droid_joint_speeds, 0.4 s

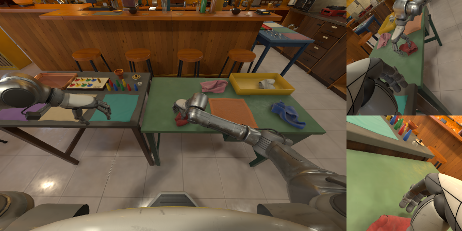R joints 40 34 -56 110 28 -65 38, 621 -35 840, 7 5 -100, 80 59 8, 50, tips 13 16 134, 24 82 136, 7 83 135, -11 83 131. L joints 47 106 -55 138 107 -37 -20, 451 342 1002, 0 0 -100, -50 87 0, 71, tips 12 -8 134, 25 -94 136, 6 -95 135, -12 -95 131. Torso joints 720. Base. Head 0 50. Camera 131 2 1414, 64 0 -77, 0 -100 0

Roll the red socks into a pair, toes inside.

[-0.01, 0.00, 0.00, 0.00, -0.02, 0.02, 0.01, 0.55, 0.001, 0.009, 0.000, 0.000, 0.000, 0.000, 0.000, 0.000, 0.000, 0.000, 0.000, 0.000, 0.00, 0.00, 0.00, 0.00, 0.00, 0.00, 0.00, 0.32, 0.000, 0.000, 0.000, 0.000, 0.000, 0.000, 0.000, 0.000, 0.000, 0.000, 0.000, 0.000, 0.000, 0.000, 0.000, 0.000, 0.00, 0.00]
